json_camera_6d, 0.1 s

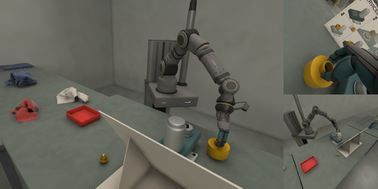R 311 185 592, -3 92 39, -46 33 -82, 28, tips 13 18 104, 18 59 105, 4 60 105. Base. Camera 1308, 3 -92 -38
{"arm": {"position": [0.311, 0.185, 0.592], "rotation": [0.886, 0.206, -0.415, -0.462, 0.328, -0.824], "gripper": 0.028, "thumb": [0.013, 0.018, 0.104], "index": [0.018, 0.059, 0.105], "middle": [0.004, 0.060, 0.105]}, "base": [0.000, 0.000, 0.000]}

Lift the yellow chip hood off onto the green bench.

{"arm": {"position": [0.310, 0.194, 0.596], "rotation": [0.886, 0.204, -0.416, -0.462, 0.327, -0.824], "gripper": 0.013, "thumb": [0.015, 0.040, 0.097], "index": [0.017, 0.044, 0.101], "middle": [0.004, 0.050, 0.102]}, "base": [0.000, 0.000, 0.000]}
